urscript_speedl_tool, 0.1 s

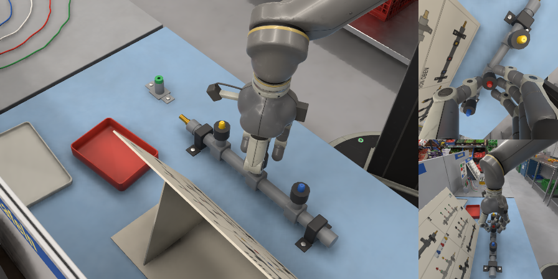R 112 762 621, 0 100 0, 31 0 95, 27, tips 0 -23 175, 30 18 176, 0 27 178, -30 18 176. Camera 865, 2 76 65, 100 -3 0

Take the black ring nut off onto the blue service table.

speedl(in_tool([-0.006, 0.003, 0.001, 0.00, 0.01, -2.04]), a=5)
rq_move(235)
set_thumb([0.000, 0.000, 0.000])
set_index([0.000, 0.000, 0.000])
set_middle([0.000, -0.010, -0.004])
set_ring([0.000, 0.000, 0.000])
